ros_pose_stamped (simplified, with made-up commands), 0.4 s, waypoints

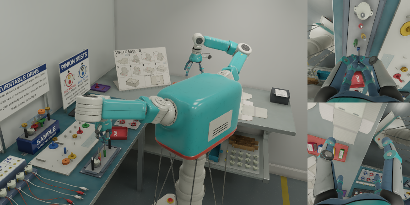R 340 -375 243, 1 1 -100, 0 100 1, 126, tips 0 -73 123, 72 0 123, 0 72 123, -72 0 123. L 290 379 80, 0 -2 -100, 14 99 -2, 0, tips 0 6 122, 6 0 123, 0 -7 123, -7 0 123. Base. Camera -705 1066 925, 62 -64 -46, -70 -71 5
right_pose: {position: {x: 0.3404, y: -0.3745, z: 0.2433}, orientation: {x: 0.000, y: 1.000, z: 0.007, w: 0.004}}
right_gripper: {position: 0.1261}
right_thumb: {thumb_x: 0.0000, thumb_y: -0.0726, thumb_z: 0.1232}
right_index: {index_x: 0.0724, index_y: 0.0000, index_z: 0.1233}
right_middle: {middle_x: 0.0000, middle_y: 0.0724, middle_z: 0.1233}
right_ring: {ring_x: -0.0724, ring_y: 0.0000, ring_z: 0.1233}
left_pose: {position: {x: 0.2896, y: 0.3788, z: 0.0801}, orientation: {x: 0.071, y: 0.997, z: -0.008, w: 0.001}}
left_gripper: {position: 0.0000}
left_thumb: {thumb_x: 0.0000, thumb_y: 0.0064, thumb_z: 0.1225}
left_index: {index_x: 0.0063, index_y: 0.0000, index_z: 0.1229}
left_middle: {middle_x: 0.0000, middle_y: -0.0066, middle_z: 0.1230}
left_ring: {ring_x: -0.0067, ring_y: 0.0000, ring_z: 0.1230}
base: {forward: 0.0000, left: 0.0000, turn_left: 0.000}

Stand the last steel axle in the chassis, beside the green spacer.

right_pose: {position: {x: 0.3406, y: -0.3745, z: 0.2432}, orientation: {x: 0.000, y: 1.000, z: 0.007, w: 0.004}}
left_pose: {position: {x: 0.2889, y: 0.3783, z: 0.0672}, orientation: {x: 0.071, y: 0.997, z: -0.015, w: 0.003}}
left_thumb: {thumb_x: 0.0000, thumb_y: -0.0037, thumb_z: 0.1162}
left_index: {index_x: -0.0098, index_y: 0.0000, index_z: 0.1129}
left_middle: {middle_x: 0.0000, middle_y: 0.0095, middle_z: 0.1130}
left_ring: {ring_x: 0.0103, ring_y: 0.0010, ring_z: 0.1120}
base: {forward: 0.0001, left: 0.0000, turn_left: 0.000}
